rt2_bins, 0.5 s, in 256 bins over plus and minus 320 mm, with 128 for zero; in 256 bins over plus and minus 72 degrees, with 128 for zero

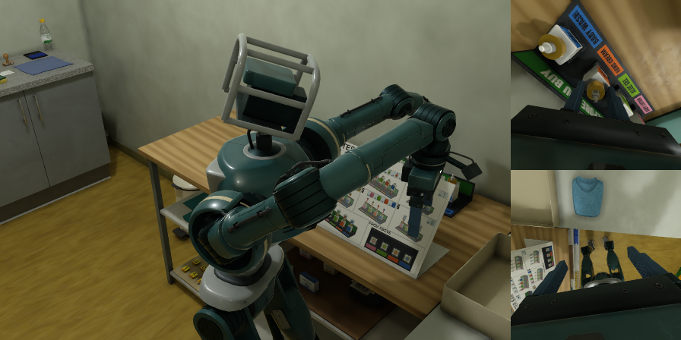R 414 -50 446, 0 0 -100, 0 -100 0, 110. L 301 736 103, 0 0 -100, -95 -32 0, 40. Base. Camera 554 -971 1073, -43 75 -50, 88 47 -4

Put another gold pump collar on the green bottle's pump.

0 128 128 128 128 128 128 0 123 128 145 127 127 141 158 128 128 128
